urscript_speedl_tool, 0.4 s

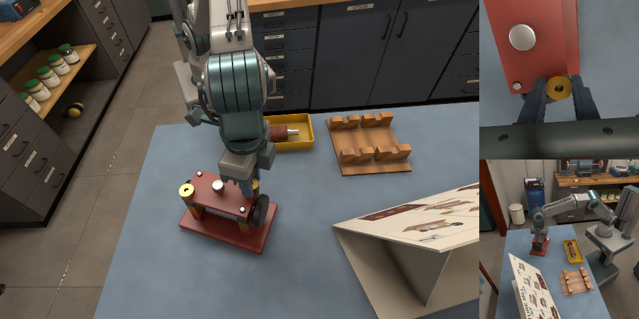R -29 413 273, -1 100 -1, 38 1 93, 27. Camera 548, -10 77 63, 99 12 0

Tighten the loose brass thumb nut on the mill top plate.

speedl(in_tool([0.003, -0.002, 0.000, 0.01, -0.01, 1.04]), a=5)
rq_move(205)
